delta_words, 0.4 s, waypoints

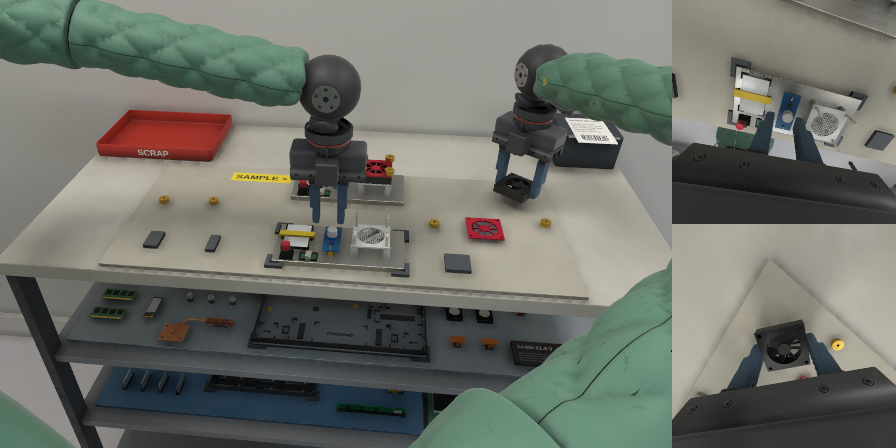R 334 521 869, 0 100 0, 71 0 -71, 59. L -9 494 728, 0 100 0, 100 0 -7, 28. Camera 569, 0 58 82, 100 -1 0

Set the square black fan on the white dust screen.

R left 86 up 37 near 47 ccw 14 close 12 L left 76 up 17 away 47 ccw 23
